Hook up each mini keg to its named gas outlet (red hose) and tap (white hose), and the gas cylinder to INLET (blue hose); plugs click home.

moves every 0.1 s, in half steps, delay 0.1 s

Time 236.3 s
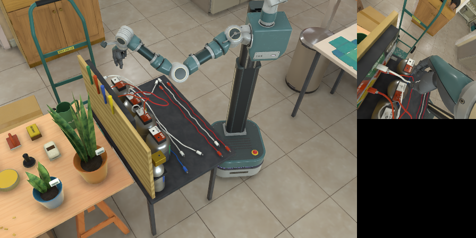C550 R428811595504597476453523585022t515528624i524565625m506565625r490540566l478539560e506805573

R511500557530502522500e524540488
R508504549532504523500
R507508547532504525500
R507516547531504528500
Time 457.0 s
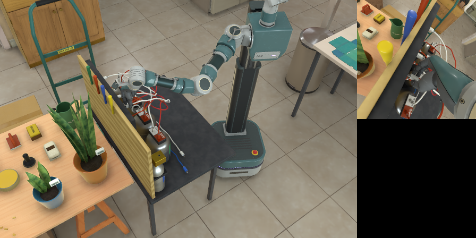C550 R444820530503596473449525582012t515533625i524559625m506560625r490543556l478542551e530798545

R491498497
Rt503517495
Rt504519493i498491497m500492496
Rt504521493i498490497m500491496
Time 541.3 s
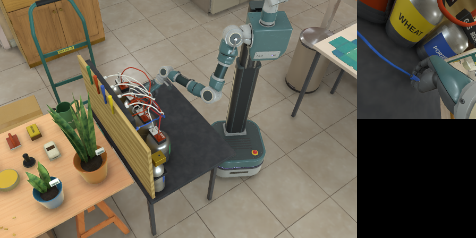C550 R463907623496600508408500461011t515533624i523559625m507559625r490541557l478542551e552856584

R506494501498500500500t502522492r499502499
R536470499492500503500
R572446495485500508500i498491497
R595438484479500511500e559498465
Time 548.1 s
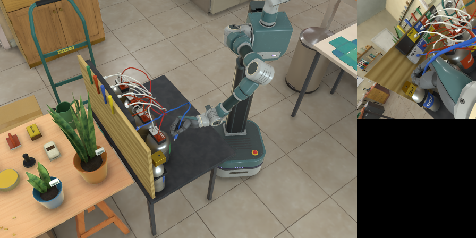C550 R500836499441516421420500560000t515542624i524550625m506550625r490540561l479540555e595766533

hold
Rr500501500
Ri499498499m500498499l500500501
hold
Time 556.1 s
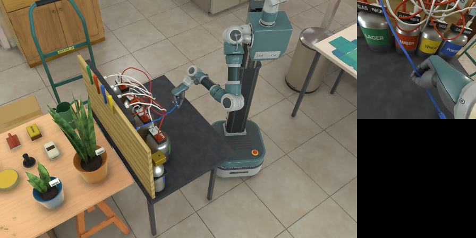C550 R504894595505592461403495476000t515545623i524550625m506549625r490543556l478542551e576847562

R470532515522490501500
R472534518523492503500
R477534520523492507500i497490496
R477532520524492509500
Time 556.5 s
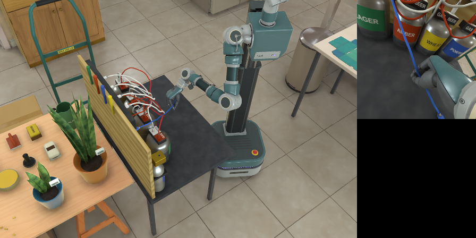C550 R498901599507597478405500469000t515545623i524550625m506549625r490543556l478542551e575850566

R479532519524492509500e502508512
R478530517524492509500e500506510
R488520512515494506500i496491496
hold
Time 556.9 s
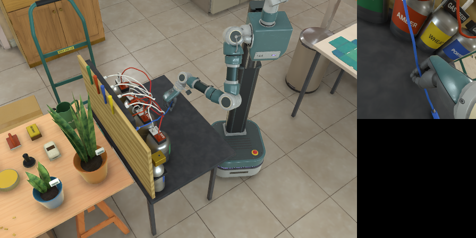C550 R493908603502600494407500464000t516545623i525549625m506549625r490543556l478542551e576851568

hold
R500498502
hold
hold
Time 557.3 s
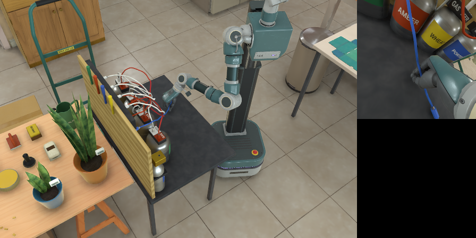C550 R493908603502600495407500463000t515545623i524550625m506549625r490543556l478542551e576851568

hold
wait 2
R502500502t502515493i497492496m499494496l500500501
R502502502t501502498i499501499m500503499r500498503
R502504502t500488501i500510500m500513501r500498507l501498504
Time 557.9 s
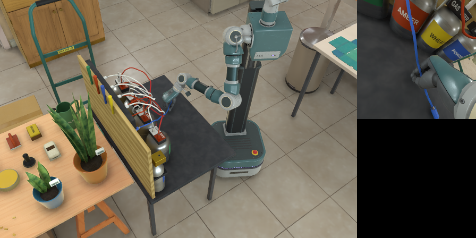C550 R493909604502600495407500463000t515545623i524551625m506551624r490543557l478542551e576851568

R502504500t500483502i502515502m500513501r500498508l501497507
R502504500i501511501m500511501l501498506
R503500506500502500500i500506500r500499503
R506488525502514500500l500500502
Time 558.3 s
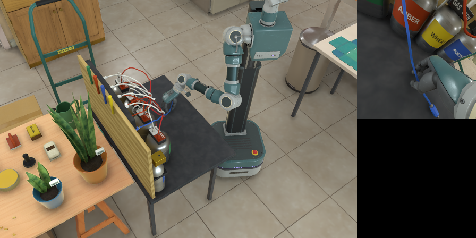C550 R493910604502600495407500464020t515529625i525564626m506564625r490540565l479539558e576851568

R511476547504526501500m500501500r500500501
R515472556504532501500e491488483
R517474558504534501500e487488482
R515480556504534499500e485488482
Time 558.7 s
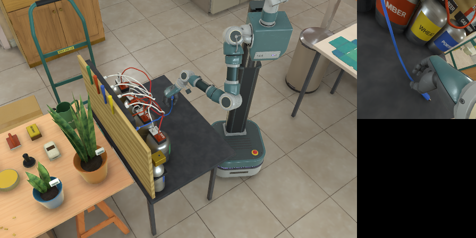C550 R495904614500600498401500484022t515528625i524565626m506565625r490540566l478539559e575849565

R514486554504534499500e484490486
R512492553504534501500e484490486
R512498551506532501500e482490489
R514502551504528499500e481496497
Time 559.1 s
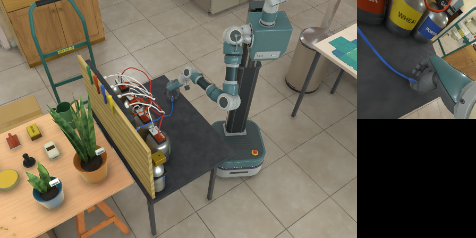C550 R498903625500600501400500508022t515528625i524565626m506565625r490540566l478539559e572847563

R512502551504522499500e483502505
R509502535502512500500e489504506
hold
hold
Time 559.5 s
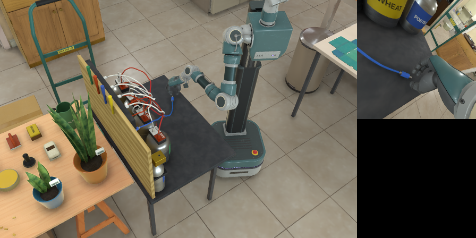C550 R499903632500600502402500518022t515528625i524565626m506565625r490540566l478539559e570848563

hold
hold
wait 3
R493516479500486500500
R484532460500472500500
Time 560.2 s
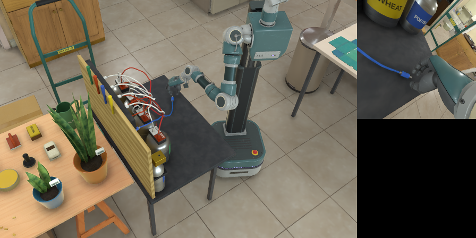C550 R499904630500600502401500515022t515528625i524565626m506565625r490540566l478539559e571848564

R489538467500478500500
R498532486500490502500
R504520497
R502508502500500500500
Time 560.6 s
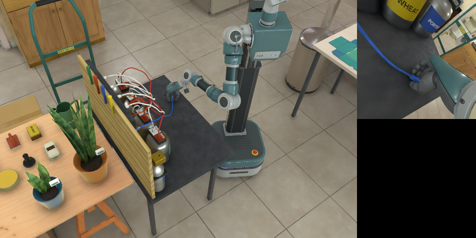C550 R497910626500600503400499504022t515528625i524565626m506565625r490540566l478539559e575850566

R502504502
Rt499500500
Rt499504500i500496500m500497500
R502508502t499506500i500494500m500495500
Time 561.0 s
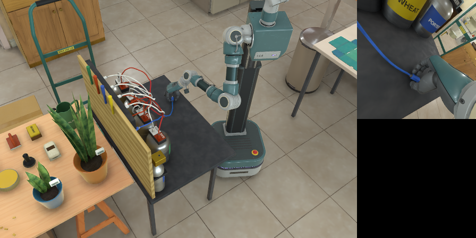C550 R497911626500600503400500504021t515529625i524564626m506565625r490540566l478539559e574850566

R502512502i500494500
R502514500t500507499i499493499m500495500
Rt500503499i499493499m500495500
Rt500509498i499496499m500498499
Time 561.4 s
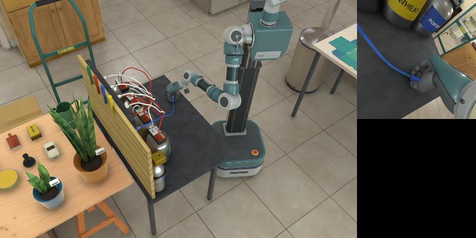C550 R497910626500600503400500504014t515530625i524558626m506559626r490540566l478539559e574850566

Rt502522493i498491496m500493496r500500498l501500498
Rt503534487i497486494m499488493r500500497
Rt504537484i497484493m499486493l501500497
R500514502r500500497
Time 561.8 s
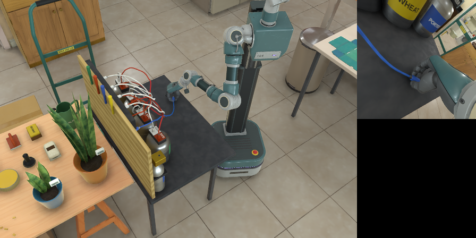C550 R498911626501600503400501504011t515531625i524556625m506558624r490540564l479539557e574850566

Rr500500497l501500497
Rr500500497
Rr500500497l500500498
Rt504534486i497485494m499487494r500500497l500500498e500498498
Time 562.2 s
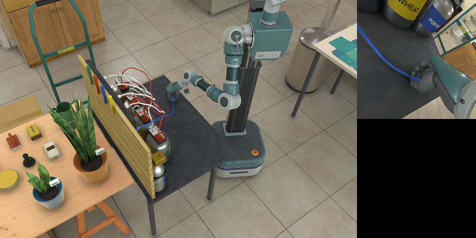C550 R497911626501600503400501504011t515531625i524557625m507558624r491540560l479539554e574850566

R499506504t503531487i497486494m499489494
R497498507t503529488i497487495m499490495r499501498l500501498
R497486507t502528489i497488495
R501478504t502527490m499490496l500501499
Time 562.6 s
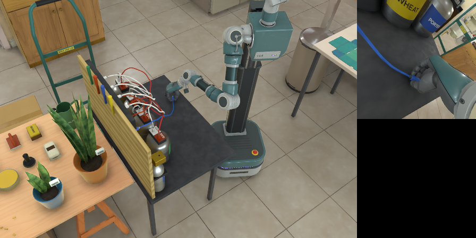C550 R496910626501600503400501504011t515532625i525557625m507558624r490541557l479540552e573850566

R504482501t503526491i497489496m499490496r500501499l500501499
Rt503525491
Rm499490495r500501499l500501499
hold
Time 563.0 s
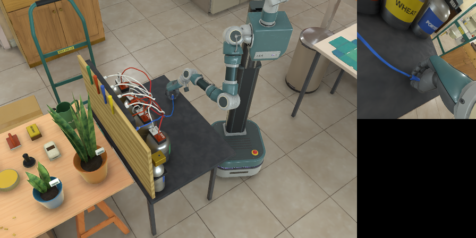C550 R497908626500600503400500504011t515532625i524558626m506559625r490541556l478541551e573850566

R501494496t502524491r500502499
R506466471494500499500
R511440442485502496500t502523492m500491496e495464452
R518434420477502495500e493454442
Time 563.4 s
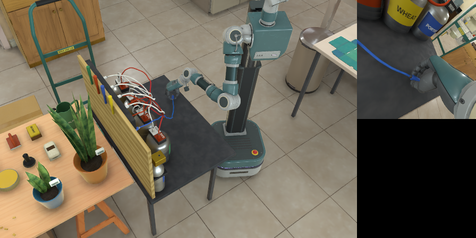C550 R498901620501600498400501505011t515532625i524558626m506559625r490543556l478542551e573846561

R525444411471502492500e496452444
R528452407467500493500e501452451
R530458406465500493500e505450455
R532460406464498491500e510450460
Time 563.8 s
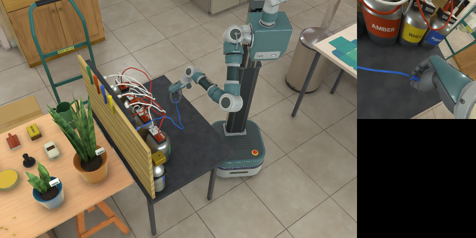C550 R503891600506597476400507505011t515532625i524557626m507559625r490543556l478542551e575835550

R532460406464496491500e513452464
R534460406465494493500e515452465
R534460406465492493500e517452467
R534458406465492495500e515446467
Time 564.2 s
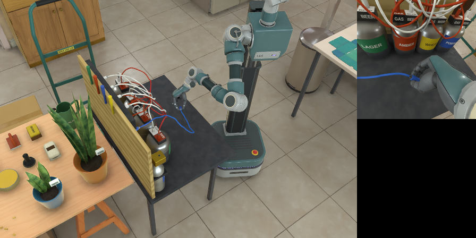C550 R510882578512588453401513498011t515532625i524557626m507559625r490543556l478542551e579825542

R533458408465492497500e498428460
R531456408465492499500e496424462
R524452407466494501500e503424469
R524452407466496503500e503414469
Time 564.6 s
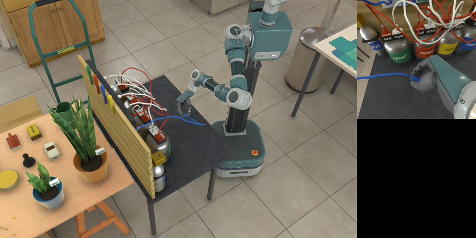C550 R516874560516575436401513491011t515532625i524557626m507559625r490543556l478542551e579813536

R520448406466500505500e502406473
R514448409469504507500e492396477
R508446410469510509500e502398484
R499444411471516508500e515406492
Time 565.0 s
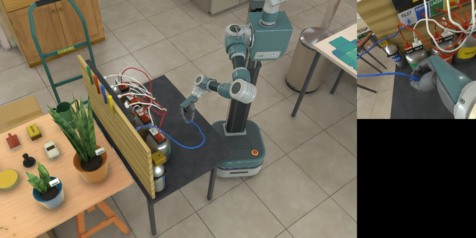C550 R519861537510557419401505491011t515532625i524557626m507559625r490543556l478542551e580788530

R493444412473522508500e540422500
R485448417473526510500e551440504
R482452424475530510500e556450508
R477458431479532505500e550458511
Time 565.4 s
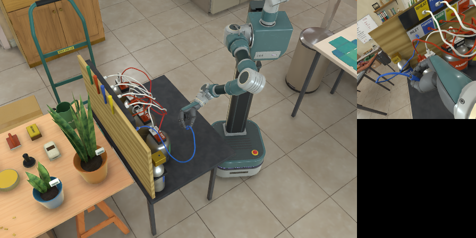C550 R516850519492541409400498508011t515532625i524557626m507559625r490543556l478542551e590775531

R472458435478534503500e540460510
R469464442480536503500e524468509
R465466445482536503500e511472506
R462470447482536501500e496476503
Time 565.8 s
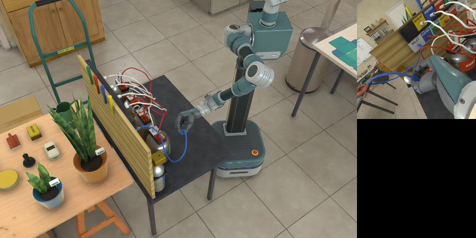C550 R508842506468528409406499533011t515532625i524557626m507559625r490543556l478542551e595768532

R460472449482534499500e486480500
R461478453484532498500e471488496
R459482456484530498500e469494495
R456486452482526499500t504524492e460506492
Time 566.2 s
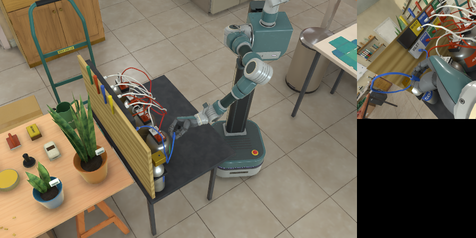C550 R498837495448518417416505554011t515532625i524557626m507559625r490543556l478542551e591764532

R453492446482520501500e454516491
R453500442e446524490
R453506444496504501500e456538491
R460508451e472546492
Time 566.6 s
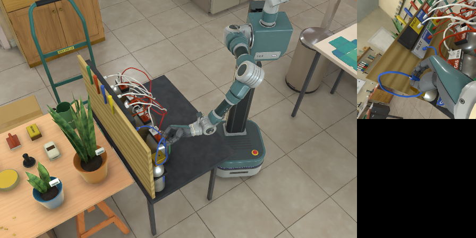C550 R489836484440511421421510561011t515532625i524557626m507559625r490543556l478542551e584767531

R472512460e483548495
R482514474e490540498
R490516487t502525491m499490496e493534495
R497508496
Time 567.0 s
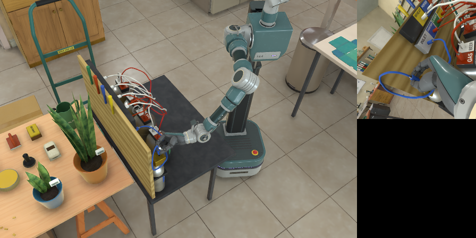C550 R483840476440511421422510561011t515532625i524557626m507559625r490543556l478542551e580776529

hold
hold
R501498504
hold
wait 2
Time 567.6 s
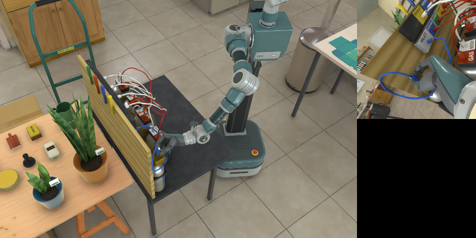C550 R483841476440511421422510561011t515532625i524557626m506559625r490543556l478542551e580778529

R503496504
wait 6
R503504504
R505510505498498500500
R505514505
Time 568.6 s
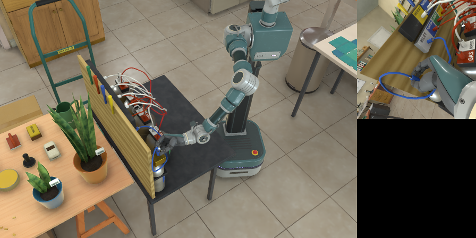C550 R483841476440510421421510561011t515532625i524557626m506559625r490543556l478542551e580778529

R505516505
R506516501
R506516501
R500508502
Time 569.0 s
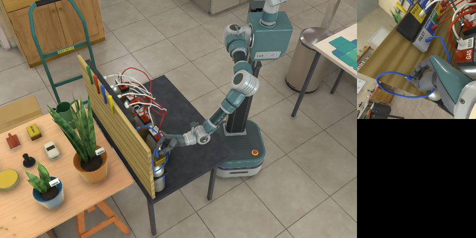C550 R484843476440510420421510560000t516545621i523552624m506552622r490543556l478542551e580780529

R499498506i498492497
hold
R504494501
Rm500496499
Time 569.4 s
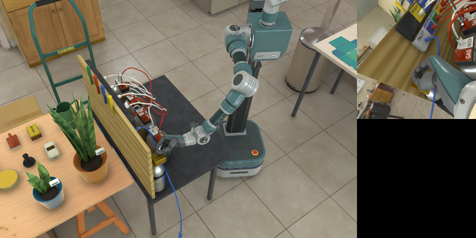C550 R483844477440510420421510560000t516545621i523553624m506552622r490543556l478542551e580781529

R502496502
Rt499496503i501498501m500501503r500497510l501498509
Rm500500502
Rt499498502m500499501r500498508
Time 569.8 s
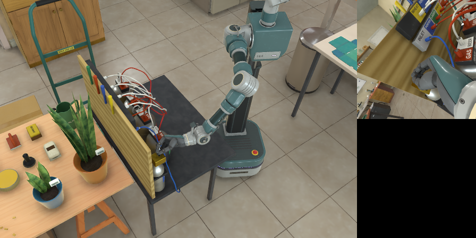C550 R483844477440510420421510560000t515542624i524552626m506552625r490540563l479539557e580780529

Rt500501500i500498499m500499500
Rt501510497i498494498m500496498r500500499l500500499
Rt501513495i498493497m500494497r500500497l500500497
Rt500503499i499497499m500499499l501500497
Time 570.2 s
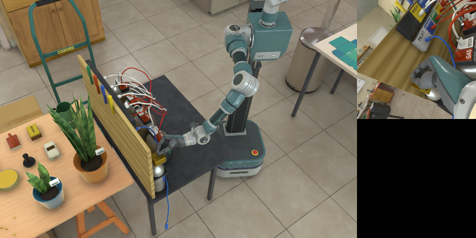C550 R483844477440510420421510560000t515543624i523551625m506551625r490540564l479539558e580780529

Rm500499500r500500497l501500497
Rr500500497l500500498
Rr500501498l500501498
Rl500501499
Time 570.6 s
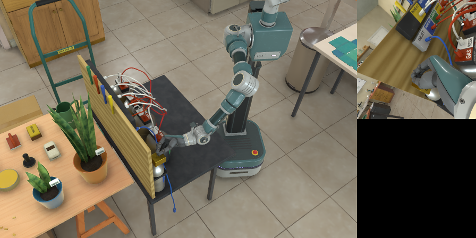C550 R483844476440510420421510560000t515542624i524551625m506551625r490540561l479540555e580780529

hold
hold
hold
hold
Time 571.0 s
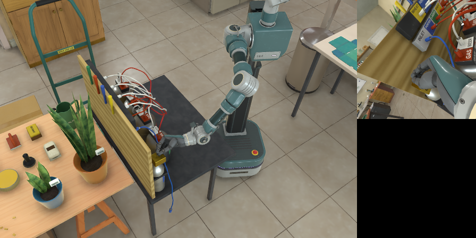C550 R483844477440510420421510560000t515542624i524551625m506551625r490541560l479540554e580780529

hold
hold
hold
hold
